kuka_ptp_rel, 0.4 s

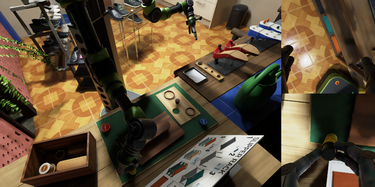R joints 30 17 75 -45 -83 -100, 479 -550 92, -3 -10 -99, 30 95 -10, 23, tips 0 -20 145, 12 19 146, -12 21 146. L joints 63 15 76 50 -102 59, 402 590 88, 31 3 -95, 52 -84 15, 126, tips 0 75 145, 12 -74 147, -12 -74 147. Torso joints 697. Base. Camera 651 -657 780, -37 53 -76, 87 49 -8

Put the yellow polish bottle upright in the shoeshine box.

R: GRIP(6.4)
R: SET_thumb({thumb_x 0.0, thumb_y 1.0, thumb_z 0.3})
R: SET_index({index_x 0.0, index_y -0.2, index_z -0.5})
R: SET_middle({middle_x 0.0, middle_y -0.9, middle_z 0.1})
